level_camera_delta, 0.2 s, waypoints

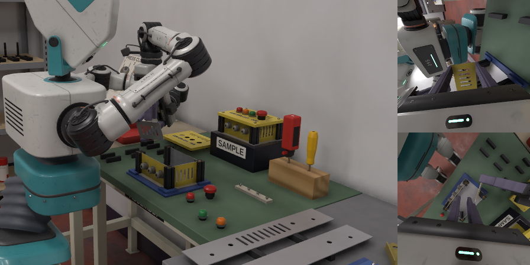R -139 389 1547, -1 100 0, 40 0 92, 20. L -175 458 1632, -45 33 -83, 22 94 26, 69. Base. Camera 598, 1 27 96, 100 -3 0

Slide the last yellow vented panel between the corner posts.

R500501500500500500500 L503494469486495511490 B500500500
